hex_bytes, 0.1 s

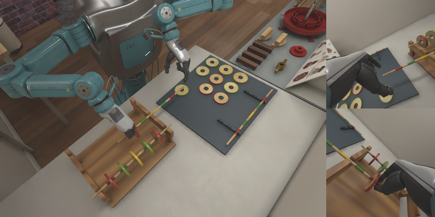R -167 638 329, 0 100 0, 71 0 -71, 0, tips 15 37 124, 16 54 125, 6 44 67. L 12 588 554, -18 96 -21, -80 -2 60, 48, tips 15 -3 125, 15 -90 126, 6 -43 74. Base. Camera 742, -6 83 56, 100 7 0

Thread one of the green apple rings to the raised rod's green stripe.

6D28017FB800800800FFF80080080080080080080080080075D7FE8D981C7427E27DF800800800800800800800800800800800800
